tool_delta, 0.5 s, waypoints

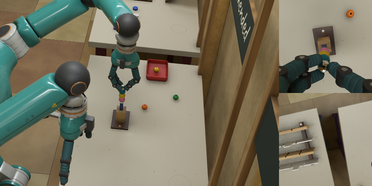R -87 842 714, 0 100 0, 22 0 98, 126, tips 0 -75 146, 12 74 147, -12 74 147. L 26 987 1139, 0 100 0, 97 0 -25, 5, tips 0 11 145, 12 -12 147, -12 -9 146. Base. Camera 1150, 5 66 75, 100 -8 0

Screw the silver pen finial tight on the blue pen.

R500501500 L498499500500500627495t500492497i500508497m500506498 B500500500
